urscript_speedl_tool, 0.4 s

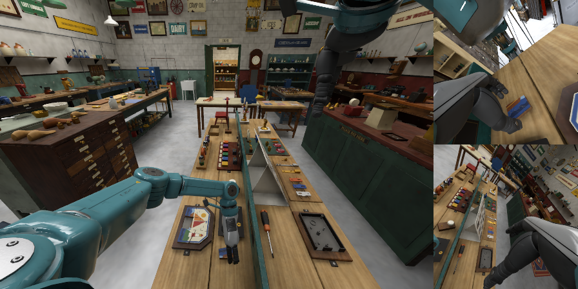R 209 74 313, 0 100 0, 55 0 84, 96, tips 15 -12 123, 21 106 124, 4 106 125. L 45 620 327, 0 100 0, -19 0 98, 63, tips 15 -8 125, 21 -87 126, 4 -84 125. Base. Camera 663, 0 47 88, 100 0 0

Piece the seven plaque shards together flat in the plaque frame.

speedl(in_tool([0.000, 0.000, 0.000, 0.00, 0.00, 0.00]), a=5) # right
rq_move(0) # right
set_thumb([0.000, 0.000, 0.000]) # right
set_index([0.000, 0.000, 0.000]) # right
set_middle([0.000, 0.000, 0.000]) # right
speedl(in_tool([0.012, -0.004, 0.051, 0.00, 0.00, 0.00]), a=5) # left
rq_move(121) # left
set_thumb([0.000, -0.011, 0.000]) # left
set_index([0.000, 0.008, 0.000]) # left
set_middle([0.000, 0.015, 0.000]) # left
set_base([0.000, 0.000, 0.000])
